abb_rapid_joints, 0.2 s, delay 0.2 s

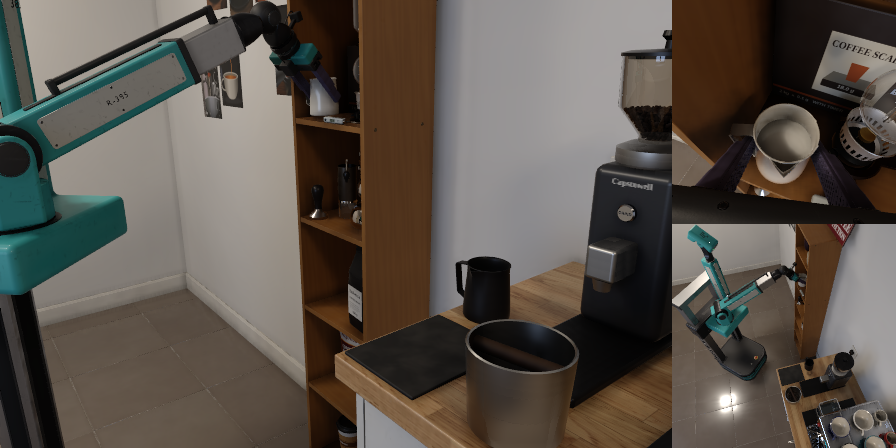R joints -50 112 114 6 -68 -8, 528 610 1236, 37 60 -71, 85 -53 0, 75. Torso joints 669. Camera 819 -875 1347, -17 94 -30, 99 17 -3
MoveAbsJ [-49.9,112.0,113.6,6.3,-67.7,-8.1], vmax, fine, tool0;
g_MoveTo 75.1;
Set_torso [669.5];

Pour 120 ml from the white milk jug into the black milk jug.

MoveAbsJ [-49.6,113.0,115.1,6.4,-68.4,-8.3], vmax, fine, tool0;
g_MoveTo 65.2;
